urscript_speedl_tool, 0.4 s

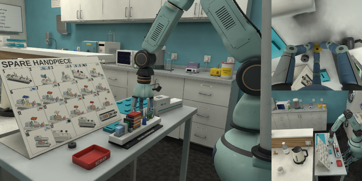R 41 313 904, -1 100 1, 11 1 -99, 20, tips 0 -17 146, 16 9 146, -17 9 146. Base. Camera 327, 1 22 98, 100 -4 0

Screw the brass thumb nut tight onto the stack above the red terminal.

speedl(in_tool([0.000, 0.000, -0.012, 0.00, 0.00, 0.00]), a=5)
rq_move(246)
set_thumb([0.000, 0.000, 0.000])
set_index([0.000, 0.000, 0.000])
set_middle([0.000, 0.003, 0.001])
set_base([0.000, 0.000, 0.000])
